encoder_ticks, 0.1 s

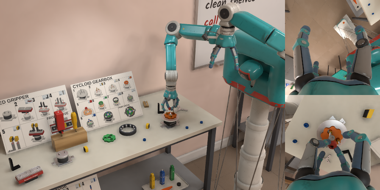R joints 64 79 -110 114 -113 43 -33, 311 -412 119, 0 0 -100, 1 -100 0, 15, tips 0 -15 122, 41 0 121, 0 14 122, -39 0 121. L joints 111 42 -63 85 -65 109 -16, 409 92 607, 0 0 -100, 0 -100 0, 126, tips 0 73 123, 73 0 123, 0 -73 123, -73 0 123. Torso joints 627. Base. Camera 1418 1075 1151, -46 -76 -45, -85 53 -1
2771,2950,795,3349,760,2532,1673,15,0,-15,122,41,0,121,0,14,122,-39,0,121,3309,2526,1332,3017,1314,3292,1867,126,0,73,123,73,0,123,0,-73,123,-73,0,123,627,0,0,2048

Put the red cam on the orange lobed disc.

2762,2936,795,3333,758,2531,1674,1,0,0,113,42,0,121,0,-5,111,-40,0,121,3309,2526,1332,3017,1314,3292,1866,126,0,73,123,73,0,123,0,-73,123,-73,0,123,627,0,0,2048
